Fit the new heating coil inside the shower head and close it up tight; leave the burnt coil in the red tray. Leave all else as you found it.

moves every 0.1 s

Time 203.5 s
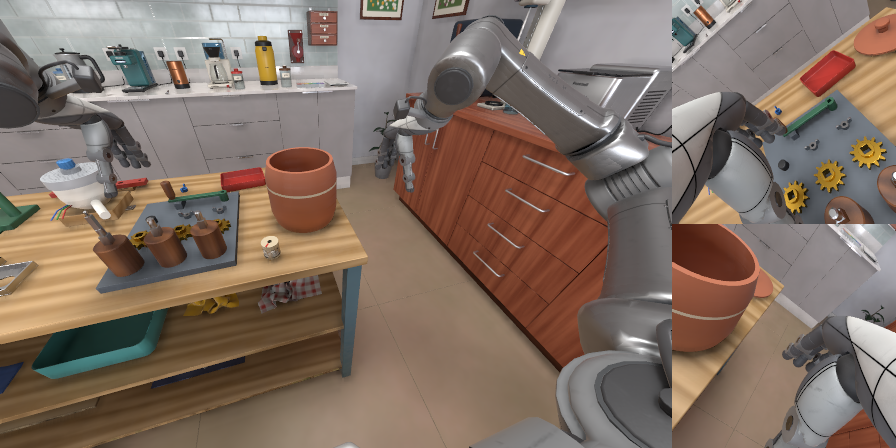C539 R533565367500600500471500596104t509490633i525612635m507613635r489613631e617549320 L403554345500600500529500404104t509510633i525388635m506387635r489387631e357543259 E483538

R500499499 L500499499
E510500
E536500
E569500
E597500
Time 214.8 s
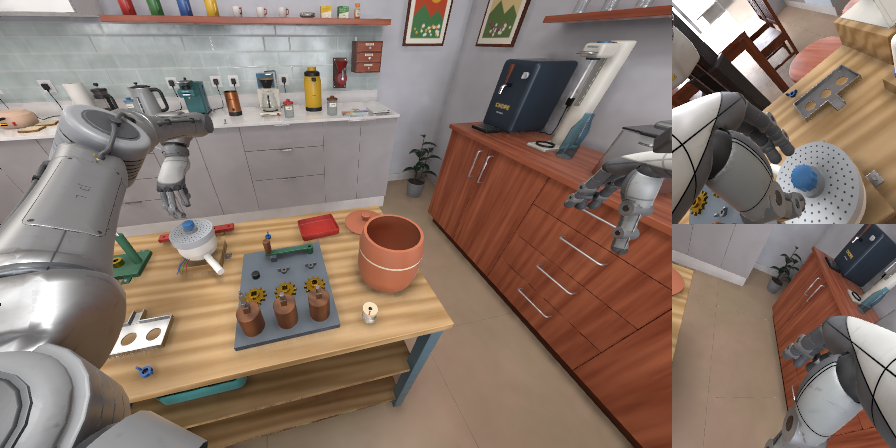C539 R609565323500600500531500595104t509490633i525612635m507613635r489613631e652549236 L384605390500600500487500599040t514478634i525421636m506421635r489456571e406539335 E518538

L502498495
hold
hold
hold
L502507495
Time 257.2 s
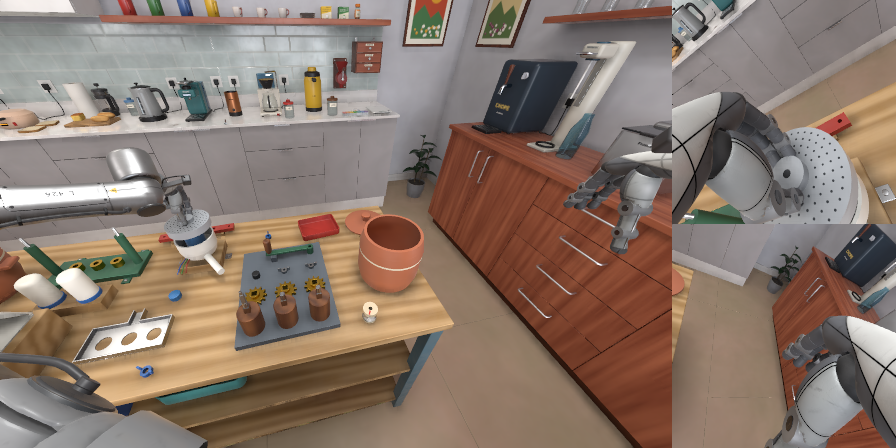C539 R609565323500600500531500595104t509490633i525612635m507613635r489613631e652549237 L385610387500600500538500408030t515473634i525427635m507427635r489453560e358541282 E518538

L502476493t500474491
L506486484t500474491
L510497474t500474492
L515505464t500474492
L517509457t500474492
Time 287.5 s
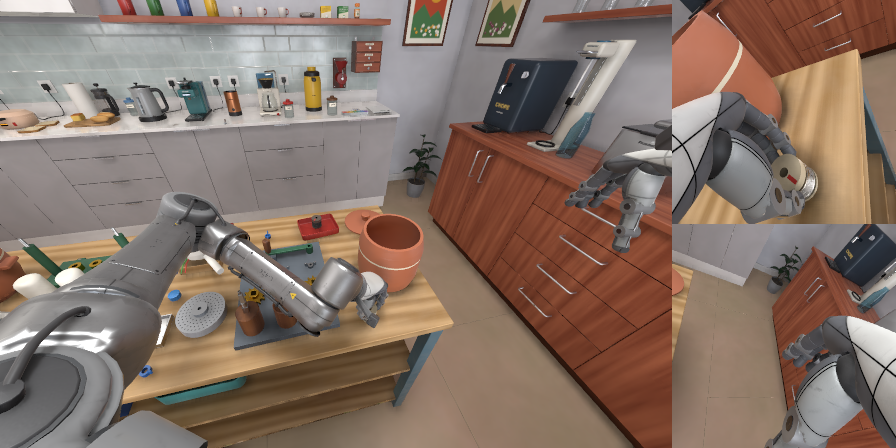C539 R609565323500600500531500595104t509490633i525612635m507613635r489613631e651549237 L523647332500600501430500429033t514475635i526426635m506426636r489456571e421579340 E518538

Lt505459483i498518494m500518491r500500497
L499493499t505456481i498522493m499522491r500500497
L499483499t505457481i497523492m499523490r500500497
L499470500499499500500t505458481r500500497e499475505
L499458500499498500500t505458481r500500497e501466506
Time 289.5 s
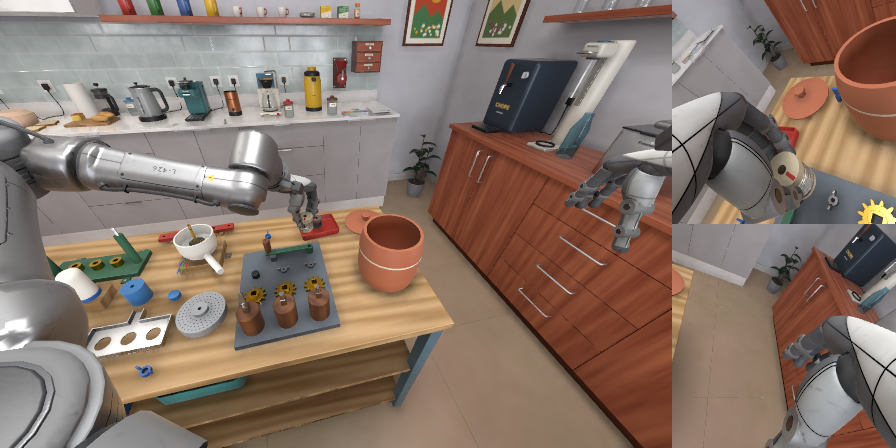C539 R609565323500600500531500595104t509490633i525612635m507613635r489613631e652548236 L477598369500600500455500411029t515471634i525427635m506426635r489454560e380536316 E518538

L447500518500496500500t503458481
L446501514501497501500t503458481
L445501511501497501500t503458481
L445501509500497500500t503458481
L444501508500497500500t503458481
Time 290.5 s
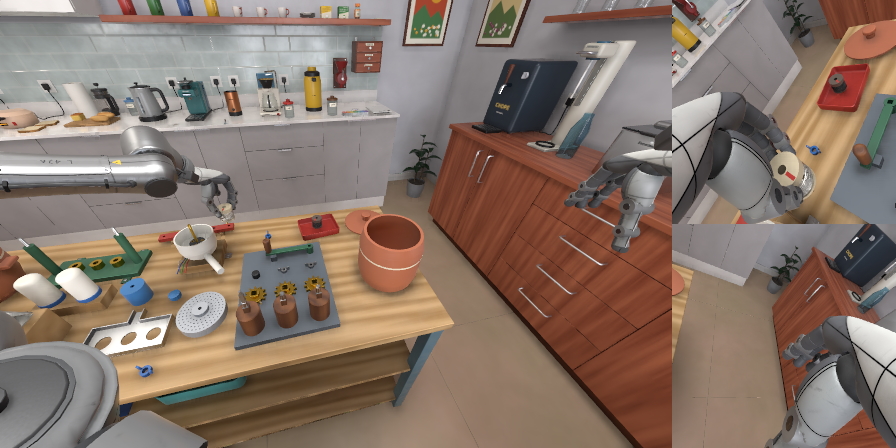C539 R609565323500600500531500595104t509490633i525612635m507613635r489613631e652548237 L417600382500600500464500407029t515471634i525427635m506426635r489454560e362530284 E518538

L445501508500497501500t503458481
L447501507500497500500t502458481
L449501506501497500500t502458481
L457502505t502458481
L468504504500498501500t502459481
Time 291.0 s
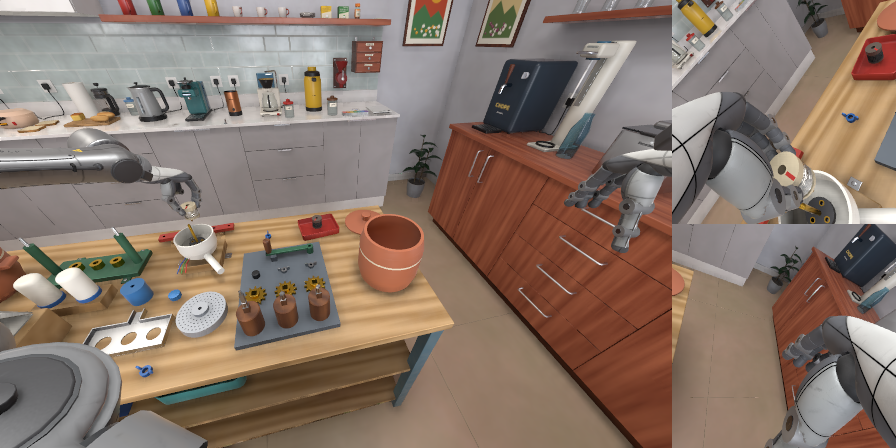C539 R609565323500600500531500595104t509490633i525612635m507613635r489613631e652548237 L390601386501600500468501405029t515471634i525427635m506426635r489454560e360529279 E518538

L481509502t502459481
L492514500t502459481
L499512499t502459481
Lt502459482
Lt502459482
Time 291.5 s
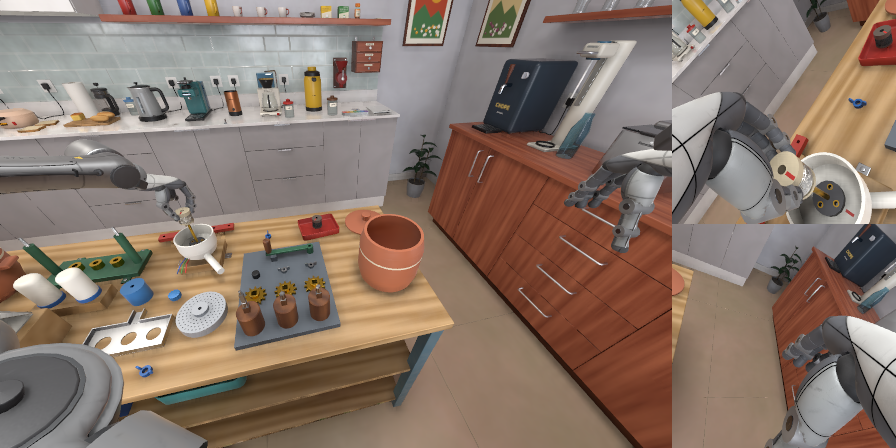C539 R609565323500600500531500595104t509490633i525612635m507613635r489613631e652548237 L384607387500600500469500405029t515471634i525427635m506426635r489454560e361530280 E518538

Lt502459482
Lt502459481
Lt501459481
L501499499t501459481
Lt501459482
Lt501459482
L501498498t501459482
Lt501459482
Lt501459482
L501499499t501459482
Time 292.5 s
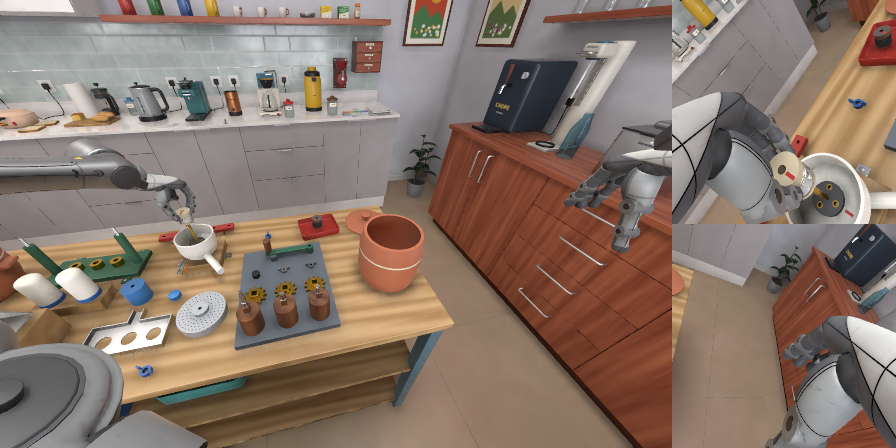C539 R609565323500600500531500595104t509490633i525612635m507613635r489613631e652548237 L385607387500600500469500405029t515471634i525427635m506426635r489454560e360530280 E518538

L500501499501501499500t501459482
L500503498502501498500t501459482
L500505497t501459482
L500505498t500459482
L500505498t500459482
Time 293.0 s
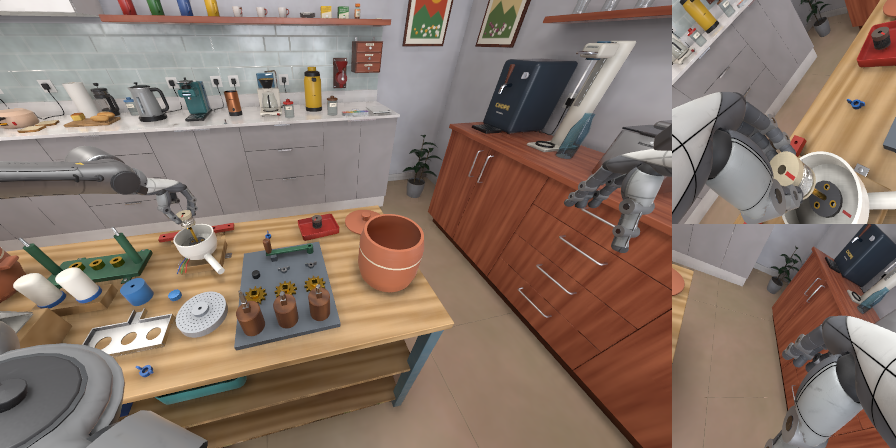C539 R609565323500600500531500595104t509490633i525612635m507613635r489613631e652548237 L385610387502600502469502405029t515471634i525427635m506426635r489454560e360530280 E518538

L500505499t500459482
Lt500459482
L501499499t500459482
Lt500459482
Lt500459482
L501499499t500459482
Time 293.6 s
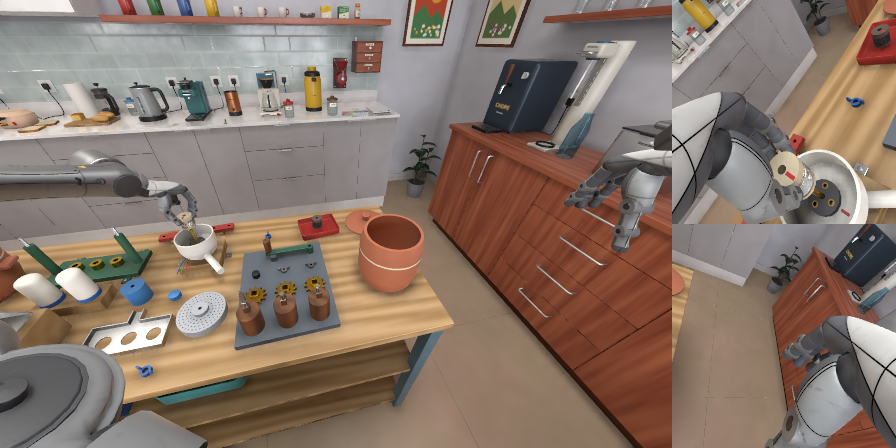C539 R609565323500600500531500595104t509490633i525612635m507613635r489613631e652548237 L385611387502600502469502405029t515471634i525427635m506426635r489454560e360531280 E518538

L500504498500501499500t500459482
L500510498t500459482
L500516499t500459482
L501519499501500500500t499459482
L500521498t499459482
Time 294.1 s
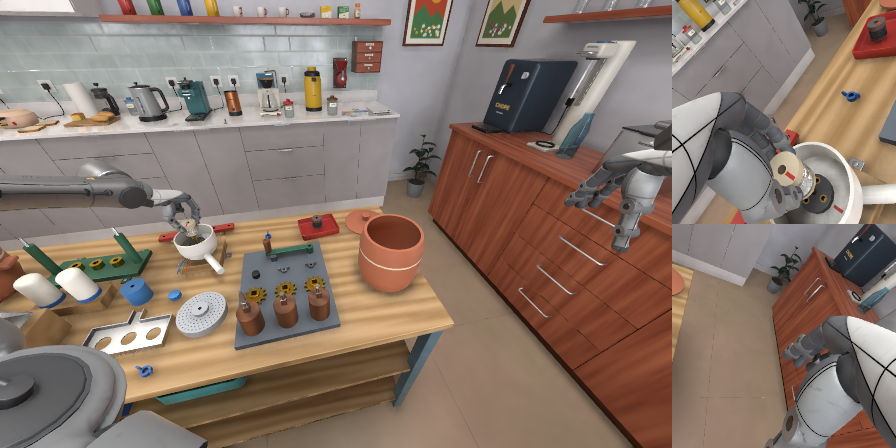C539 R609565323500600500531500595104t509490633i525612635m507613635r489613631e652548237 L385619387503600502468503405029t515471634i525427635m506426635r489454560e361532282 E518538

L500520498t499459482
L500517499t499459482
L501513499t499459482
L501509498t499459482
L501507498t499459482e503500507
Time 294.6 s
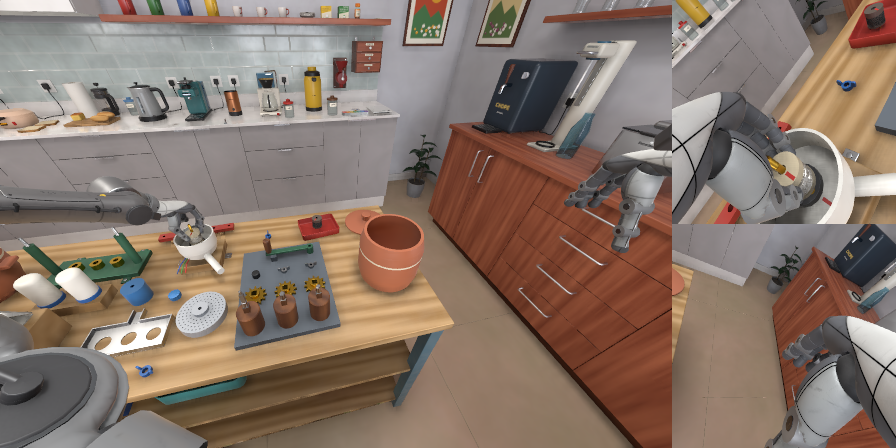C539 R609565323500600500531500595104t509490633i525612635m507613635r489613631e652548237 L385627386503600502468503405029t515471634i525427635m506426635r489454560e361535285 E518538

L500507499t499459482e503500507
L501506499t499459482e502503507
L500509498t499459482e501505505
L500512499t499459482
L500514499t505457481m500522491
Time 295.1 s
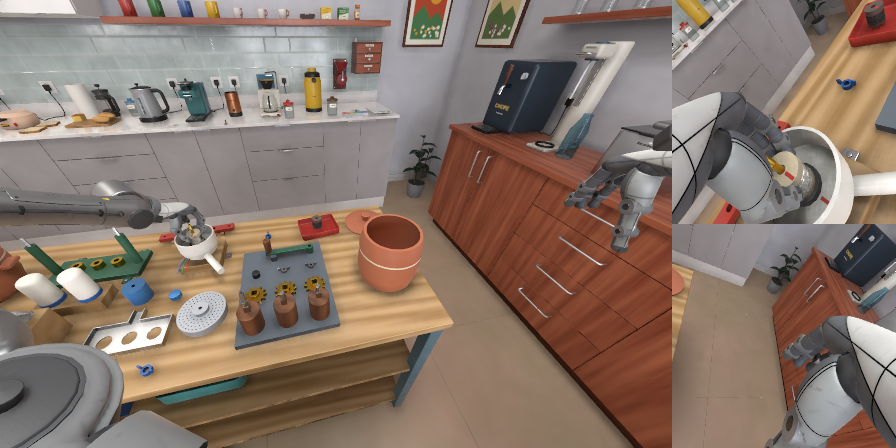C539 R609565323500600500531500595104t509490633i525612635m507613635r489613631e651549238 L384628388502600503468504405028t515471633i525428635m506427634r489454560e361535288 E518538

L500516499t505457481
Lt505457481i498521493
Lt505457481
Lt505457481
Lt505457481
Lt505457481
L500510498t505457481
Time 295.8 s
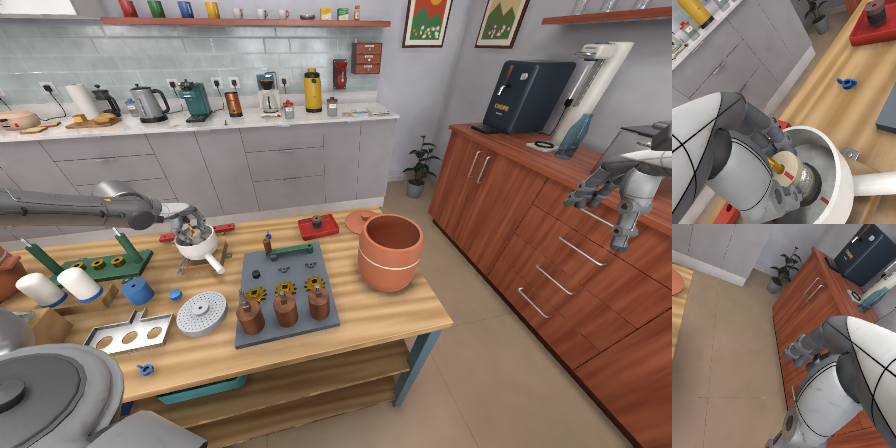C539 R609565324500600500531500595104t509490633i525612635m507613635r489613631e651549239 L384629388502600503468504405028t515471633i527428634m507427634r489454560e361536289 E518538

L500505498t505457481
L500500498t505457481
L500497498t505457481
L501496498t505457481
Lt505457481
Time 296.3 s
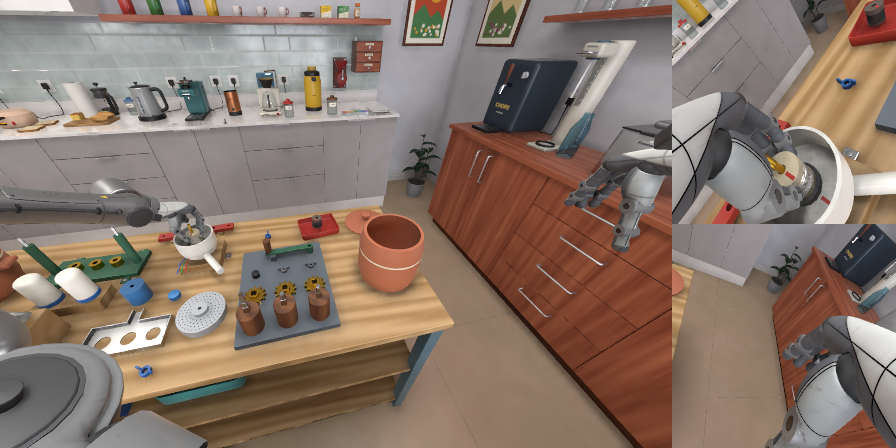C539 R609565323500600500531500595104t509490633i525612635m507613635r489613631e652548237 L385628386502600502468503405028t515471634i527428635m507426635r489454560e361535286 E518538

Lt505457481
Lt505458481
Lt504467487i497516495m499517493
L501496499t501488497i499505498m500506498
Lt500501500i500499500m501500500
L501495499m501500500
Lm500499500
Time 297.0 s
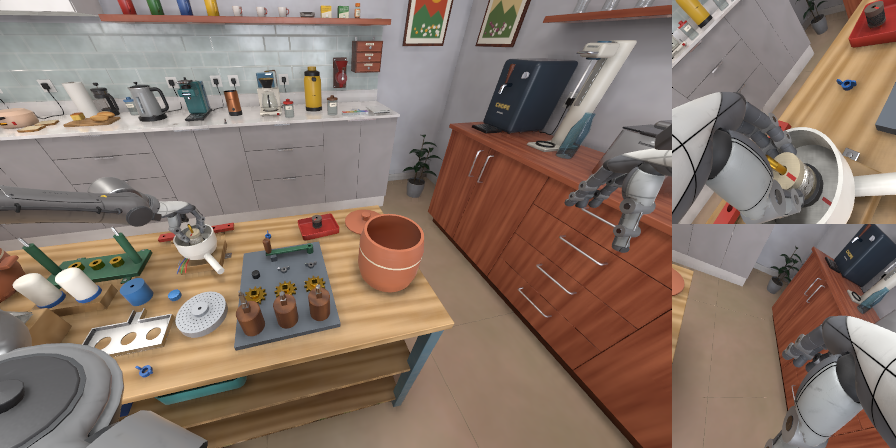C539 R609565323500600500531500595104t509490633i525612635m507613635r489613631e652548237 L385627387503600502468503405033t514475634i527426635m507424635r489454560e361534286 E518538

L501496498t500499500i500499500
L501495498t500501500i500498500m499498500
L501487498499500501500t499506500i500493500m500494500r500501503
L500478499t498511499i499490500m500489499r500501506
L500470499499500502500t498511500i499488500m500488500r500501507
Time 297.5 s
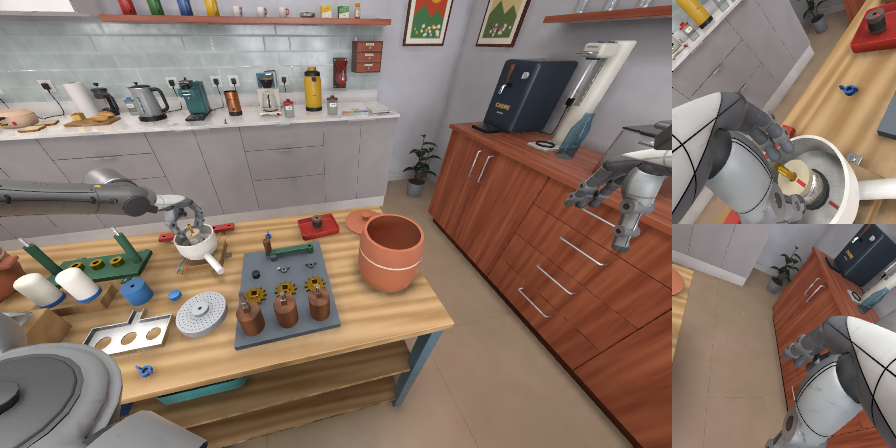C539 R609565323500600500531500595104t509490633i525612635m507613635r489613631e652548237 L384620387501600501468502405049t513482634i527417635m507416635r489455564e361533284 E518538

L501466498499500502500t498510500i499489500m500489500r500501506
L500469497t499507500i499492500m500493500r500501505
L496475494m500497500r500502504
L490488486499500500500
L483500477
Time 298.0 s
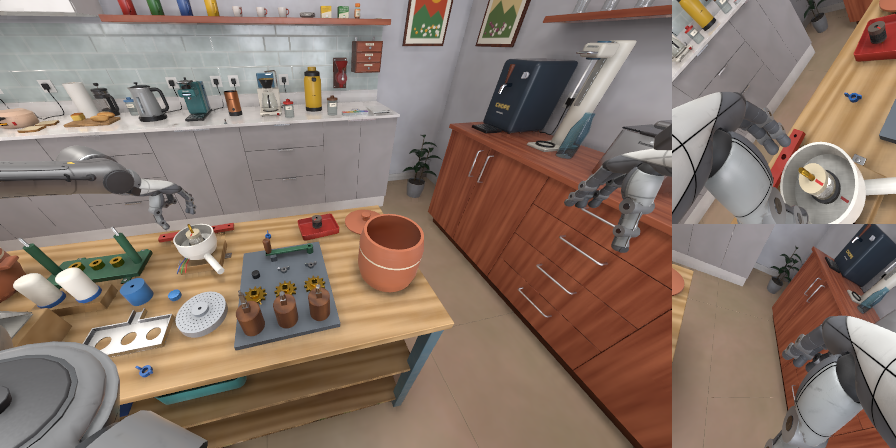C539 R609565323500600500531500595104t509490633i525612635m507613635r489613631e652548237 L381609382500600500468500405067t512490634i525408635m507407635r489457571e360529278 E518538

L476510468m500501500
L471517462
L469522459
L469525460
L471528461
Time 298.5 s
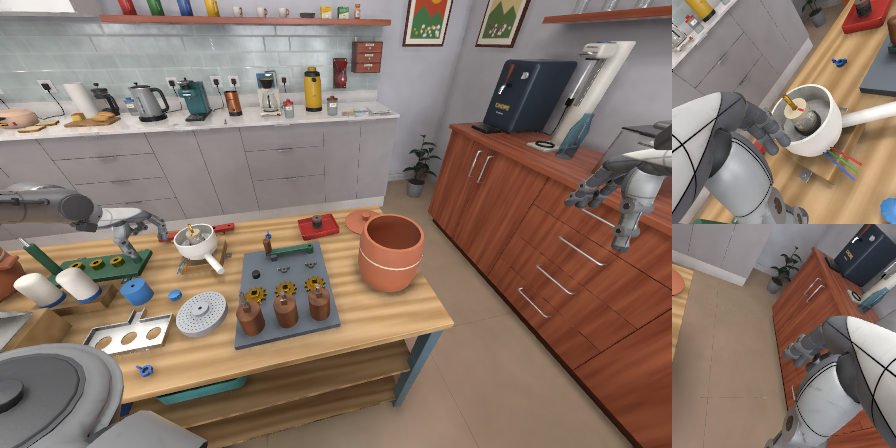C539 R609565323500600500531500595104t509490633i525612635m507613635r489613631e652548237 L366620363500600500468500405067t512491634i525408635m507408635r489457571e358526265 E518538

L472529463
L474527466
L478524471
L486520481
L493515490
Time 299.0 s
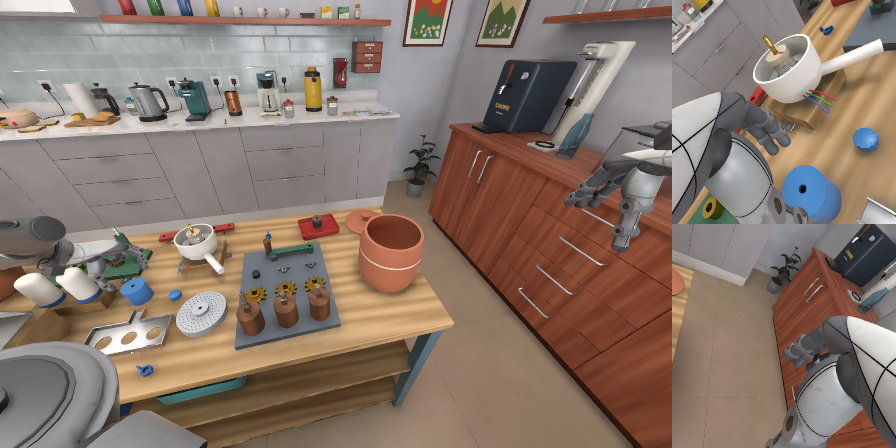C539 R609565323500600500531500595104t509490633i525612635m507613635r489613631e652548237 L355634349500600500468500405067t512491634i525408635m507408635r489457571e357527260 E518538

L497508496
hold
hold
hold
L500506499
L499514499
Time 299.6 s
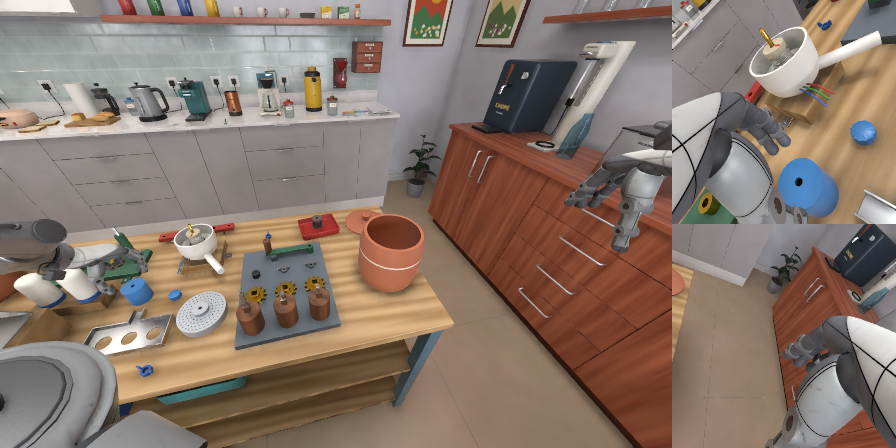C539 R609565323500600500531500595104t509490633i525612635m507613635r489613631e652548237 L354637348500600500468500405067t512491634i525408635m507408635r489457571e357528261 E518538

L499515499
L500513499
L500510499
L500507499
hold
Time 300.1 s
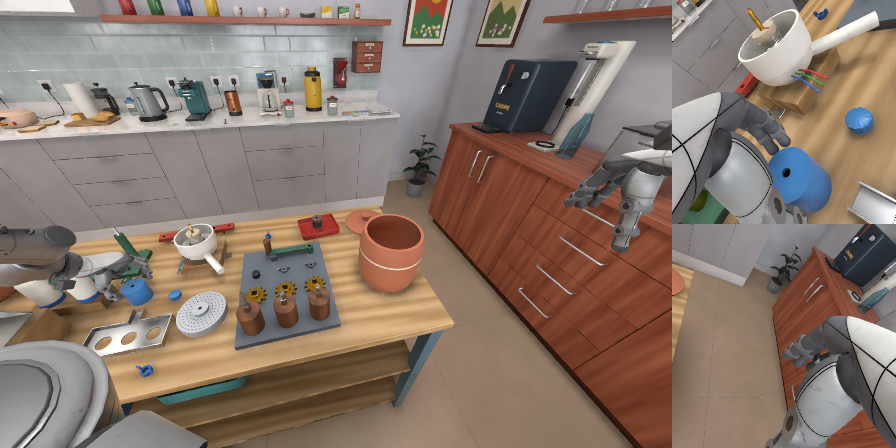C539 R609565323500600500531500595104t509490633i525612635m507613635r489613631e652548237 L354644348500600500468500405067t512491634i525408635m507408635r489457571e357531265 E518538

hold
hold
Lt501495500i500504500m500503500
Lt501494500i500506500m500505500
hold
Lt501495500i500505500m500505500
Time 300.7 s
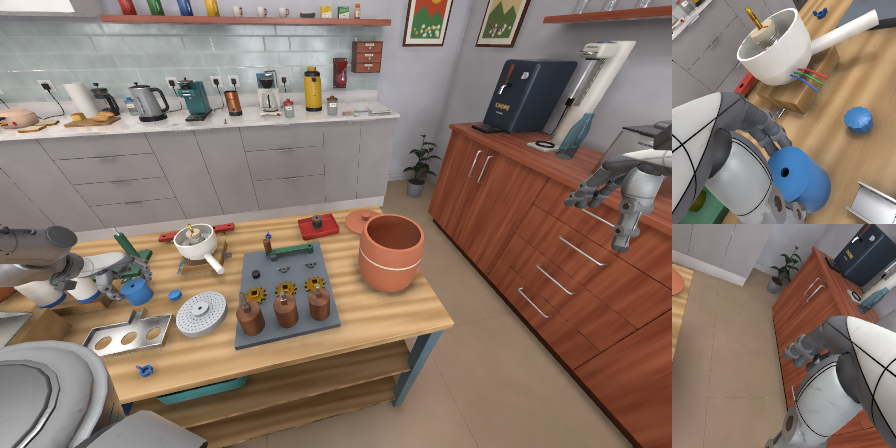C539 R609565323500600500531500595104t509490633i525612635m507613635r489613631e652548237 L354644348500600500468500405056t513485634i525413635m507412635r489457571e357531266 E518538

Li500505500m500505500
Lt501496500i500505500m500505500
Lt500499500i500500501m501500500
Lt500491500i500502500m500502500r500499499
Lt501483498i499506499m500506499r500500497
Lt501479497i499510498m499509498
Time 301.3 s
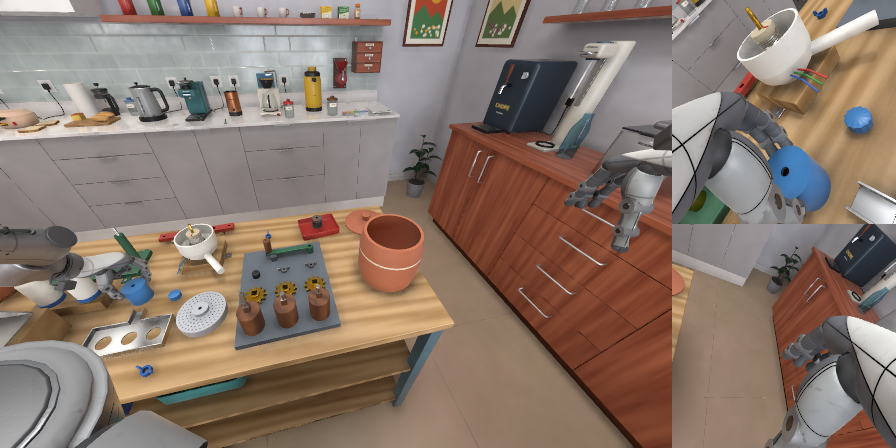C539 R609565323500600500531500595104t509490633i525612635m507613635r489613631e652548237 L354644348500600500468500405051t513482634i526415635m507415635r489457569e357531266 E518538

L500494499t501481497r500500497
L500484499t501480496i499512498m500511497r500500497
L504474502t501480497r500500497
L509466509t501480497r500500497
L516462518t501479496i499511499r500499497
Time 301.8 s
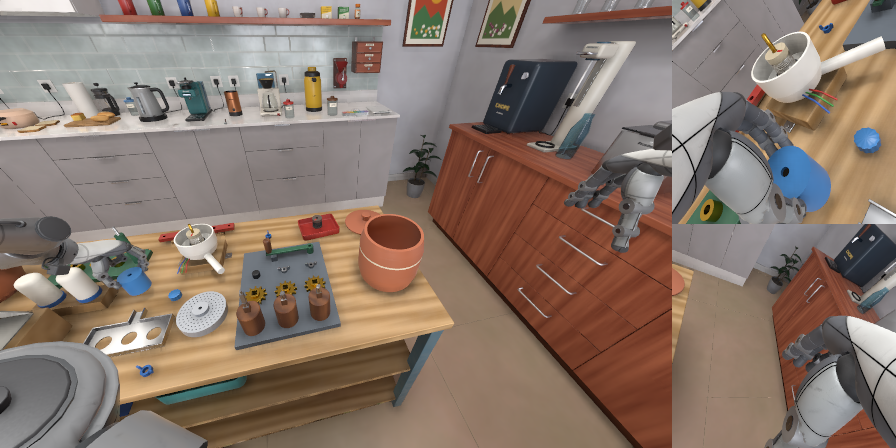C539 R609565323500600500531500595104t509490633i525612635m507613635r489613631e652548237 L356632351500600500468500405050t513483634i526416635m507416635r489457565e357527261 E518538

L521460525t501479496m500510498r500499497
L524460529t501479496r500499497e501497503
L525460530t501479496r500499498
L526461531t501479496
L528464532t501479496r500498499
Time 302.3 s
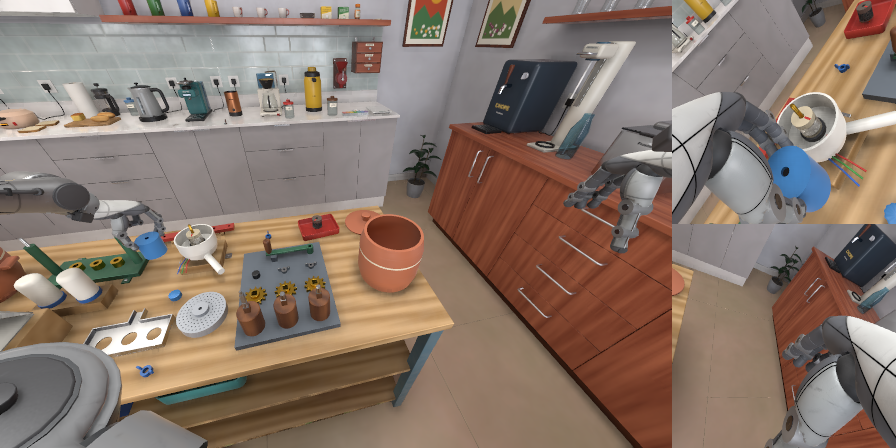C539 R609565323500600500531500595104t509490633i525612635m507613635r489613631e652549237 L369612368500600499468499405050t513482634i526416635m507416635r489455561e358525263 E518538

L529468535t501479496
L529472536t501479496
L527476533t501479496
L523482526t501479496
L517495518t501479496
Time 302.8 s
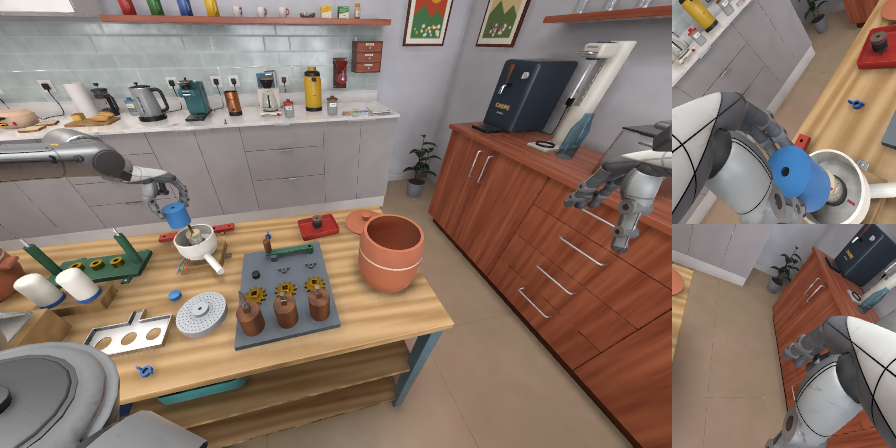C539 R609565323500600500531500595104t509490633i525612635m507613635r489613631e652548237 L383600385500600499468499405050t513482634i526416635m507416635r489453560e360528275 E518538

L510509510t501479496
L505521505t502479496
L502529501t502479496
L500529499t502479496
L500523498t502479496
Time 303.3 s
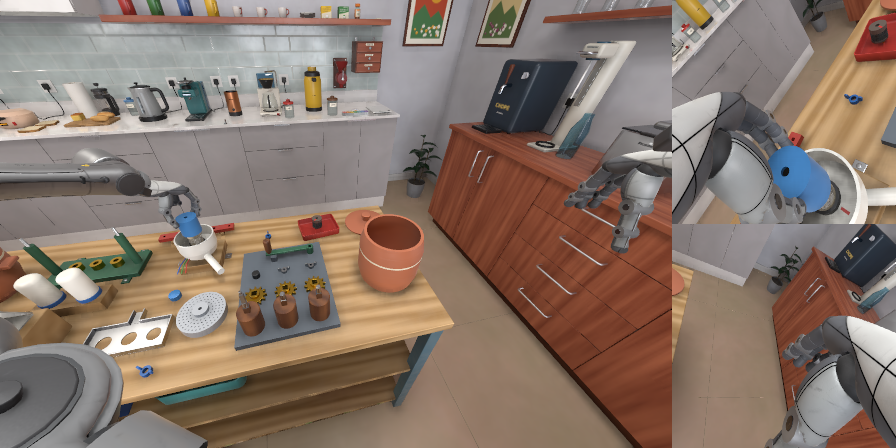C539 R609565323500600500531500595104t509490633i525612635m507613635r489613631e652548237 L385613387500600499468499405050t513482634i526416636m507416635r489453560e361531282 E518538

L501513498t502479496
Lt502479496
Lt502479496
Lt502479496
Lt502479496
L499500499t502479496
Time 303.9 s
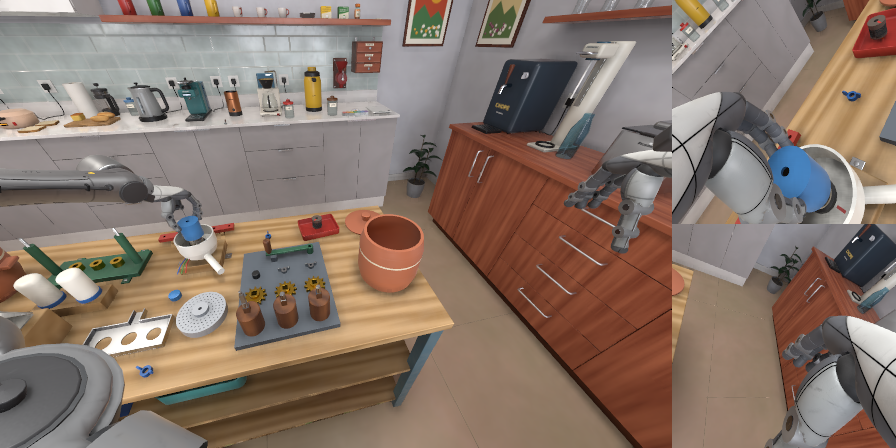C539 R609565323500600500531500595104t509490633i525612635m507613635r489613631e652548237 L385615387500600500468500405050t513482634i526416636m507416635r489453560e361532283 E518538

L499502499500500499500t502479496
L499504499t502479496i498511498
L499504499t502479496
L500504499t502479496
L501504499t502479496
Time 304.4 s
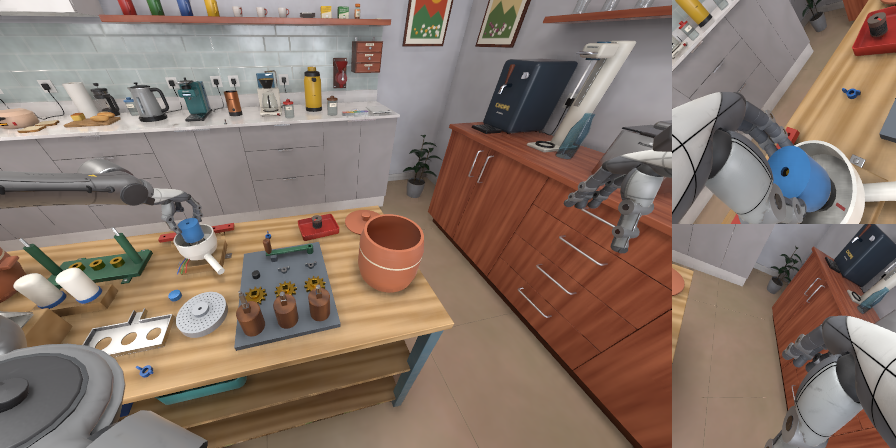C539 R609565323500600500531500595104t509490633i525612635m507613635r489613631e652548237 L384618387501600499468500405050t513482634i526416635m507416635r489453560e361532283 E518538

L501503498t502479496
Lt502479496
Lt502479496
Lt502479496
Lt502479496
L501500499t502479496
L502504500t502479496
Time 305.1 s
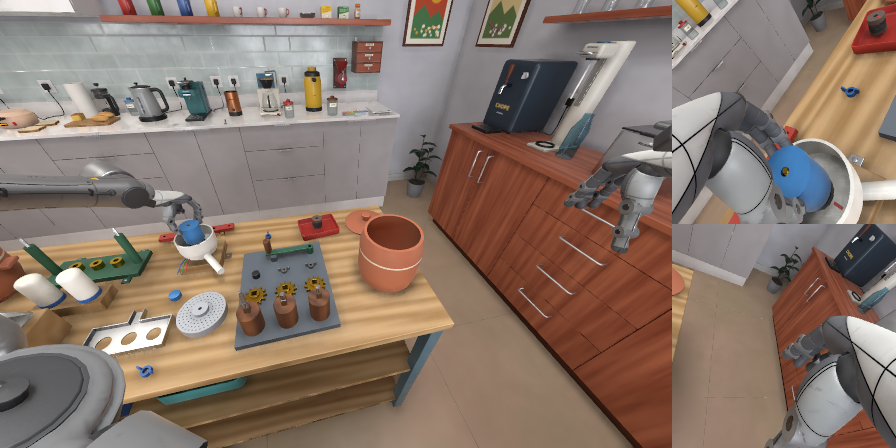C539 R609565323500600500531500595104t509490633i525612635m507613635r489613631e652548237 L384619387501600500468500405050t513482634i526416635m507416635r489453560e361533284 E518538

L502508499t502479496
L501510499t502479496
L500510499t502479496
L500509499t502479496
L500507499t502479496
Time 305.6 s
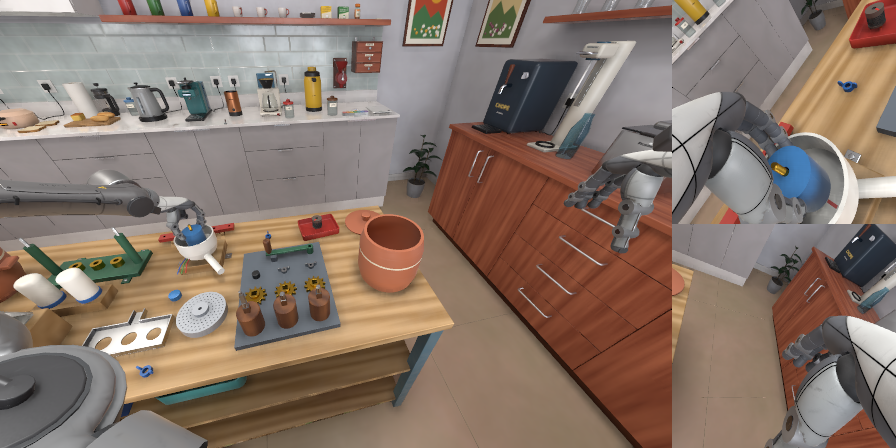C539 R609565323500600500531500595104t509490633i525612635m507613635r489613631e652548237 L385625387501600499468500405050t513482634i526416635m507416635r489453560e361535286 E518538

Lt502479496
L500500498t502479496
Lt502479496
Lt502479496
Lt501489498i499506499m500505499
L500499499t500501500i500501500m500501500
Li500499500m500499500
L500498499
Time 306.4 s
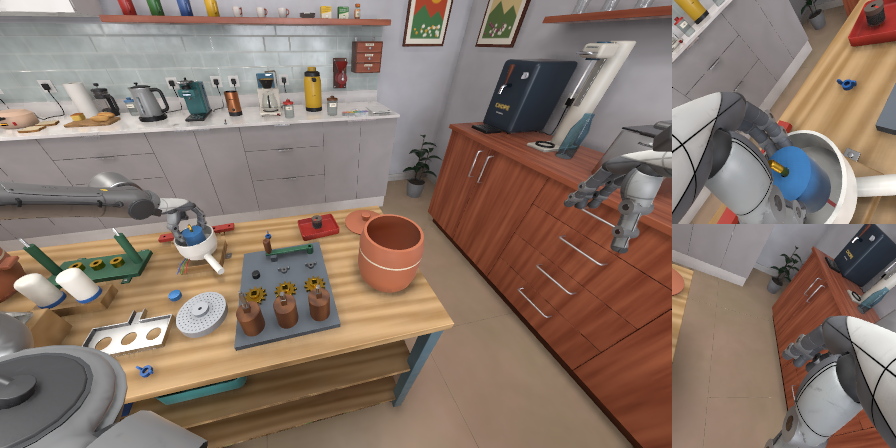C539 R609565323500600500531500595104t509490633i525612635m507613635r489613631e652549237 L384626387501600499468500405054t513485634i526415635m507415635r489453560e361535286 E518538

L500497499t500499500i500499500m500499500
L501497499t500501500i500498500m500499500
L501492499500500501500t499504500i500495500m500495500
L501483499t499505500i500495500m500494500r500502505
L501475498t499503500i500497500m500496500r500503507
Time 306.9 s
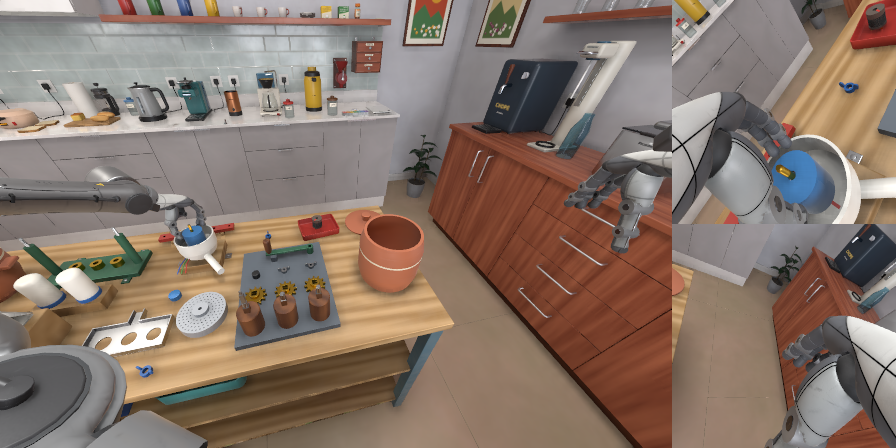C539 R609565323500600500531500595104t509490633i525612635m507613635r489613631e652548237 L385621387500600499468499405063t512489634i526410635m507409635r489455563e361534285 E518538

L501469498m500499500r500503507
L501471497m500501500r500501506
L503478494
L506488486r500500503
L510500476
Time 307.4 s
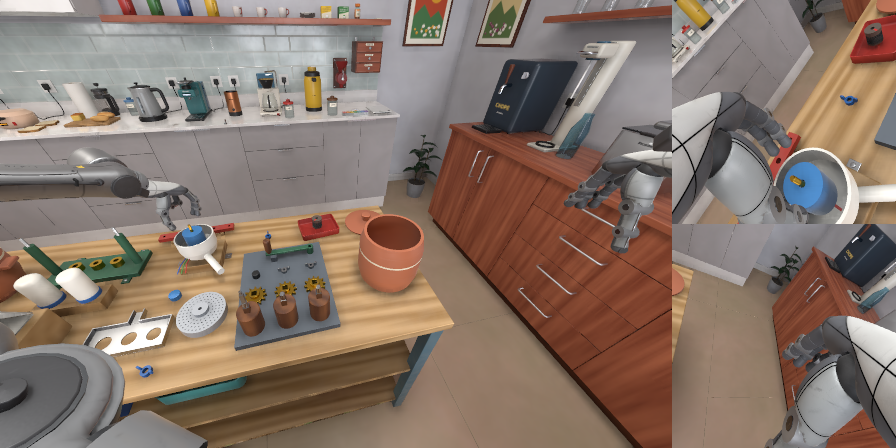C539 R609565323500600500531500595104t509490633i525612635m507613635r489613631e652548237 L386611383500600500468500405063t512489634i526409635m507410635r489457571e360530279 E518538

L513511467501500500500
L517517460
L518519459e497496481
L516519463e497499485
L514517469
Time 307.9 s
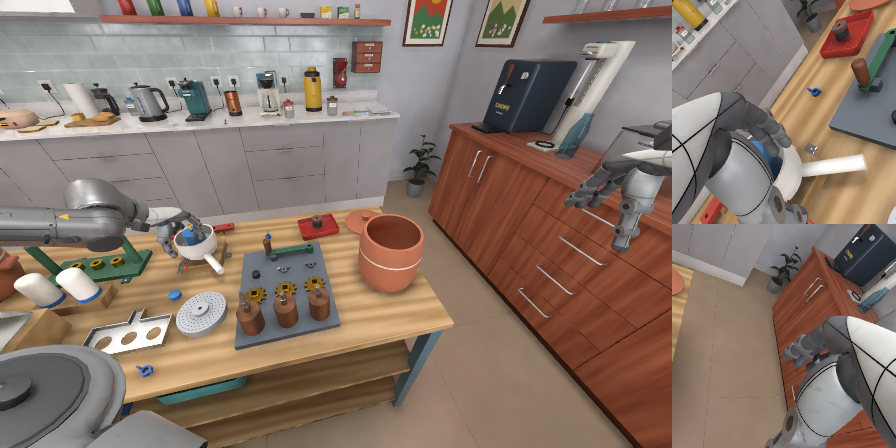C539 R609565323500600500531500595104t509490633i525612635m507613635r489613631e652549237 L394620364500600501468500405063t512489634i526409635m507410635r489457571e358527268 E518538

L511514474
L511514474
L513517469
L515521463
L517523459
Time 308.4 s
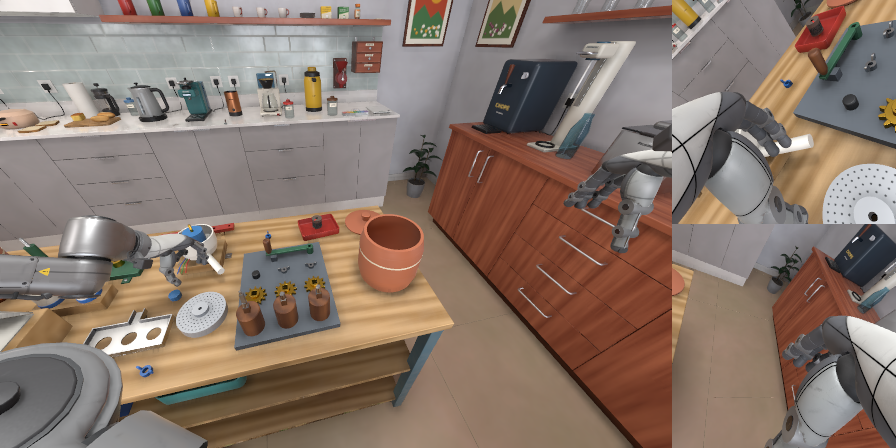C539 R609565323500600500531500595104t509490633i525612635m507613635r489613631e652549237 L401630347499600501468500405063t512489634i526409635m507410635r489457571e357527262 E518538

L517523460
L515520466
L511518475e499504504
L506516485e501501512
L502512493
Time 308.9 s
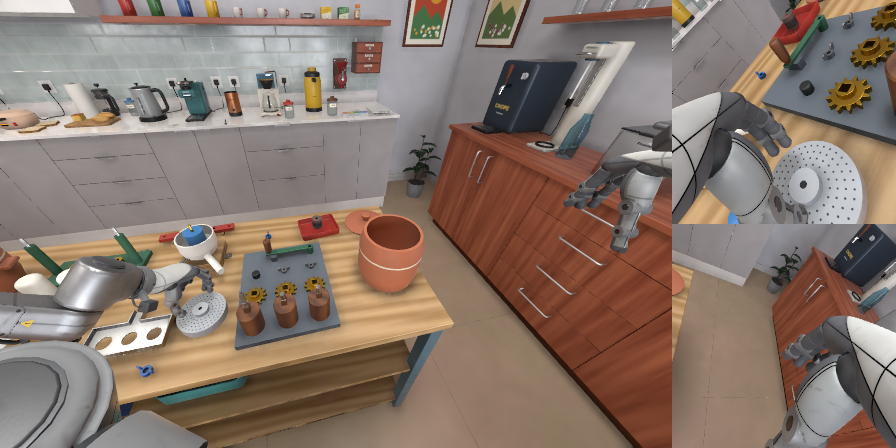C539 R609565323500600500531500595104t509490633i525612635m507613635r489613631e652549237 L407640334500600501468500405063t512489634i526409635m507410635r489457571e356531261 E518538

L501506498
hold
hold
hold
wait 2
L499499499
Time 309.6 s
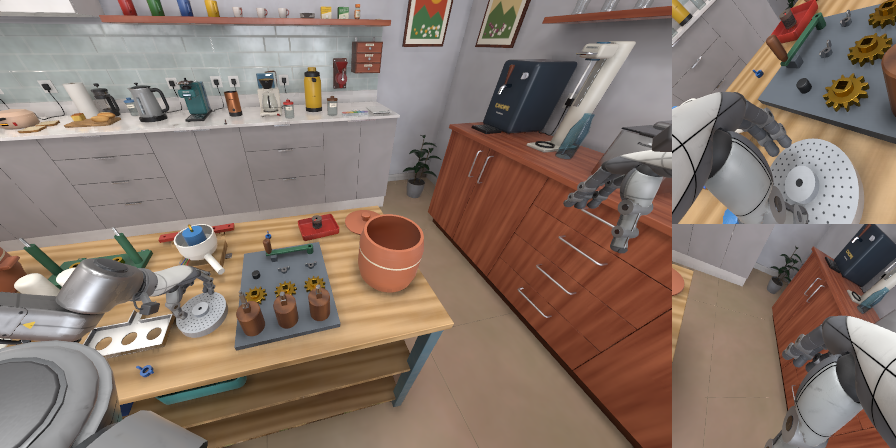C539 R609565323500600500531500595104t509490633i525612635m507613635r489613631e652549237 L407641334500600500468500405063t512489634i526409635m507410635r489457571e356531262 E518538

L499499499
hold
hold
L500506500t501496500i500504500m500503500
L499512500t501495500i500505500m500505500e502503516
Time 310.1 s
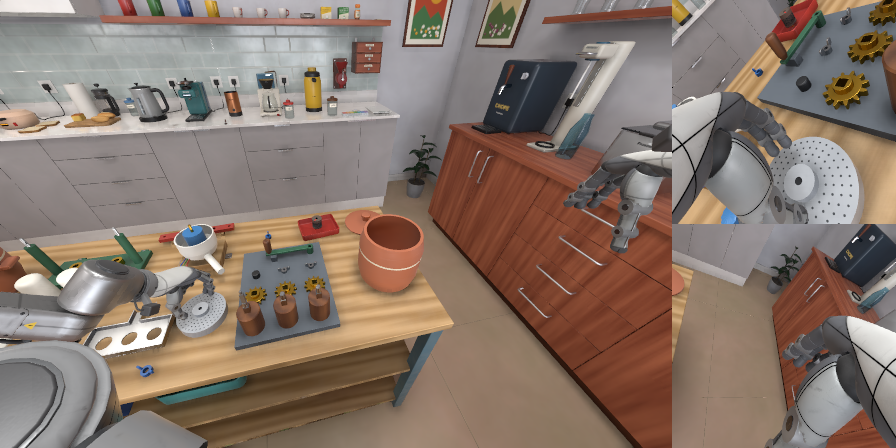C539 R609565323500600500531500595104t509490633i525612635m507613635r489613631e652549237 L407643334500600500468500405060t512487634i526411635m507411635r489457571e356532263 E518538

L499513499t501495500i500505500m500505500e502502516
L500512498t501496500i500504500m500505500e502503515
L500509499t500497500i500502500m500501500
L500507499t500491499i499505500m500504499r500499498
Lt500499500i500501500m500501500r500499500
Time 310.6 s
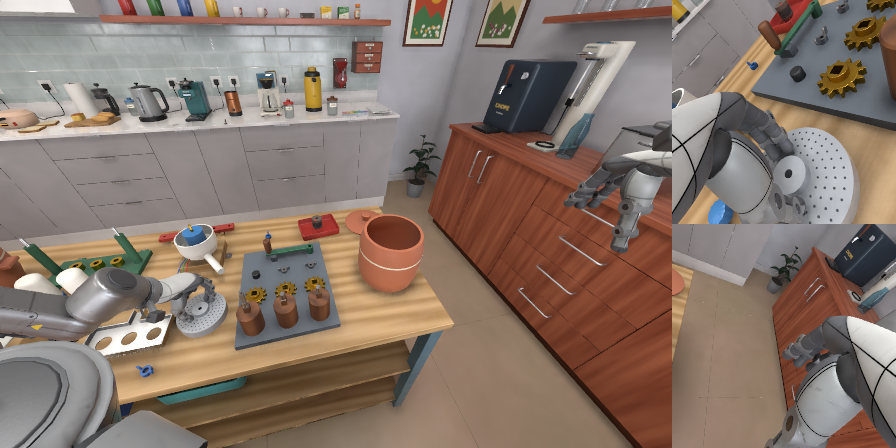C539 R609565323500600500531500595104t509490633i525612635m507613635r489613631e652549237 L407648334500600500468500405046t514479634i525418635m507417635r489456570e357533270 E518538

Lt500495500i500503500m500504500
Lt499503500i500499500m500499500r500501501
Lm500499500
Lt500500501i500501500m500501500
Lt501496500i500505500m500504500
hold
Lt501494500i500505500m500504500
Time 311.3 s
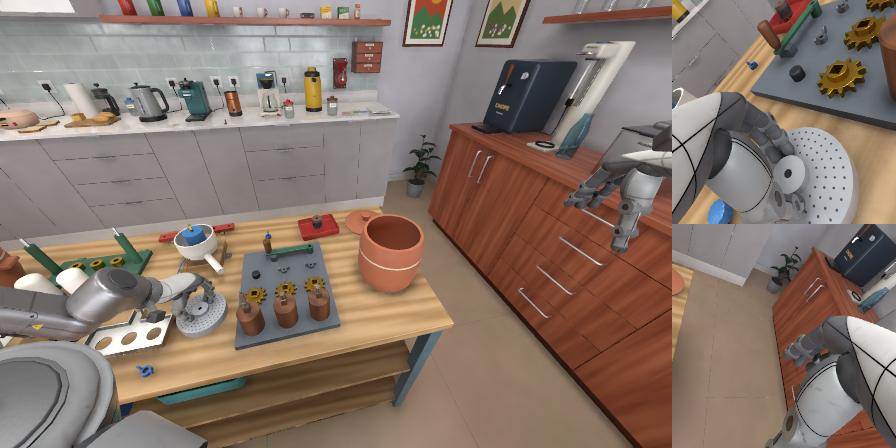C539 R609565323500600500531500595104t509490633i525612635m507613635r489613631e652549237 L407648334500600500468500405040t514478634i525421635m507421635r489457571e357533270 E518538

Li500505500m500504500
Lt501497500i500505500m500504500
Lt501496500i500502500m500504500
Lt500499500i500499500m500504500
Lt500495499i500503499m500501500
Lt501485496i499509498m500506498r500499498
Lt502474493i498514497m500511496r500500497
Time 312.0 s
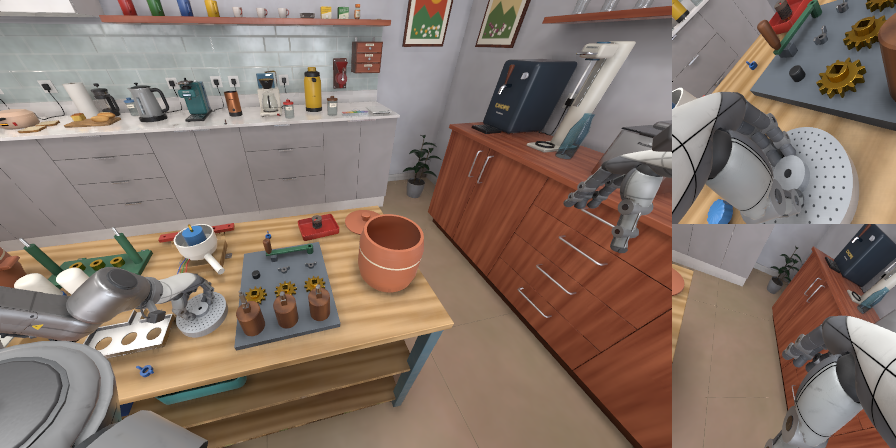C539 R609565323500600500531500595104t509490633i525612635m507613635r489613631e652549237 L407648334500600500468500405032t515474634i526426635m507426635r489456570e357533270 E518538

Lt503472491i498515496m499513495r500500497
L500498499t503472491m499513495r500500497
L500490499t503472491i498515496m499513495r500500497
L500479499t502472491r500500497e500490486
L499466502500500500500t502472491m500514495r500500497
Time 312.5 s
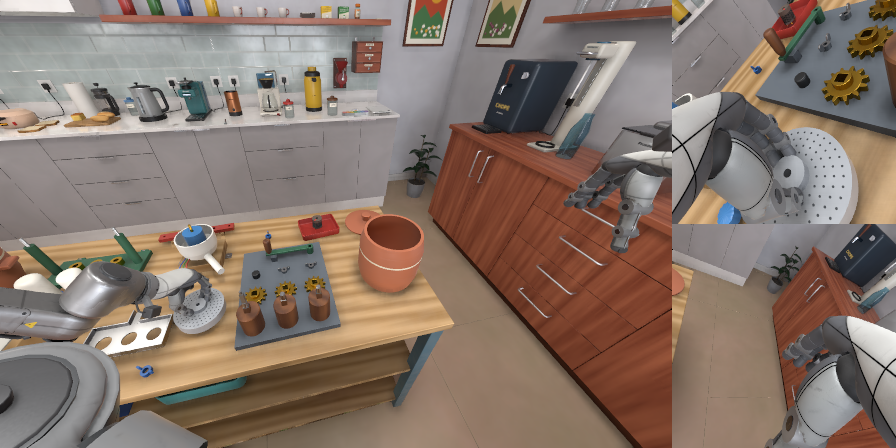C539 R609565323500600500531500595104t509490633i525612635m507613635r489613631e652549237 L407642334500600500468500405030t515473634i526427635m506426635r489457565e357531266 E518538

L497458507t502472491r500499497
L493454516t502472491r500499497
L490455524t502472491r500499497
L488457531t502472491r500499498
L487459534t502472491
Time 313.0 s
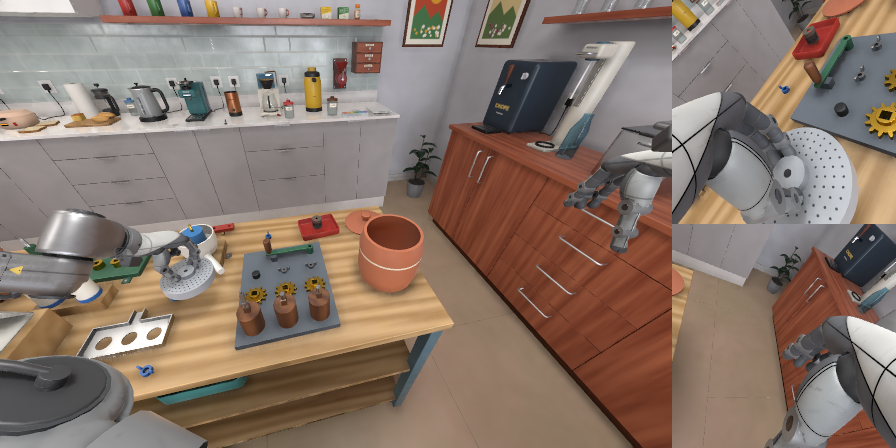C539 R609565323500600500531500595104t509490633i525612635m507613635r489613631e652549237 L402619346500600499468499405030t515473634i526427635m506426635r489455561e361517260 E518538

L486465534t502472491r500498499
L487472533t502472491
L488480531t502472491
L490487527t502472491
L488490528t502472491
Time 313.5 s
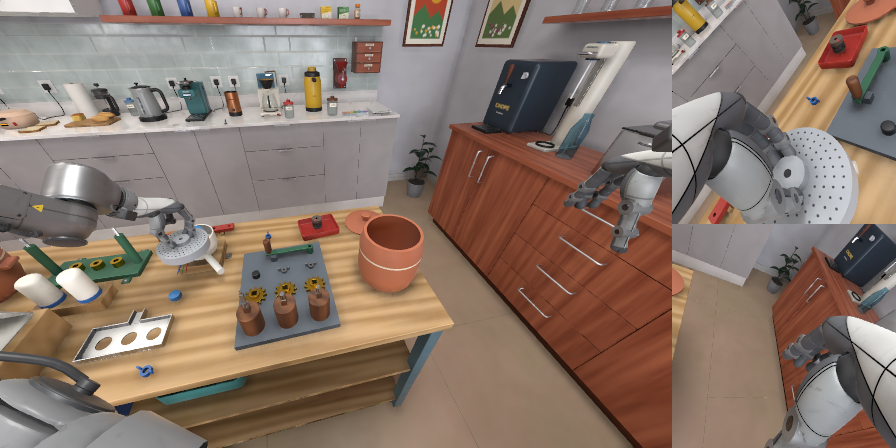C539 R609565323500600500531500595104t509490633i525612635m507613635r489613631e652549237 L395609363500600499468500405030t515473634i526427635m506426635r489453560e373503271 E518538

L485490533t502472491
L483489539t502472491
L483489542t502472491
L485491538t501472491e519507534
L487495530t501472491e505515523
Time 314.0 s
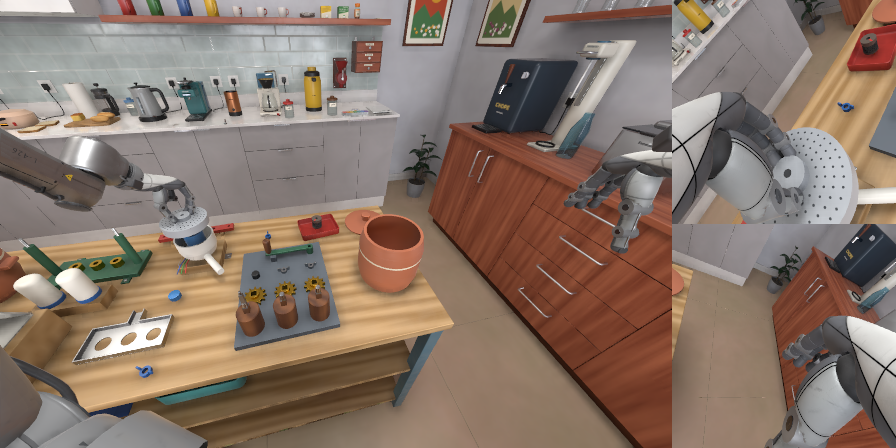C539 R609565323500600500531500595104t509490633i525612635m507613635r489613631e651548236 L387604383500600499468499405030t515473634i526427635m506426635r489453560e388499291 E518538

L490504517t501472491e492518512
L494513507t501472491e487519506
L497516502t501472491e486518504
L499515499t501472491
L500508498t501472491
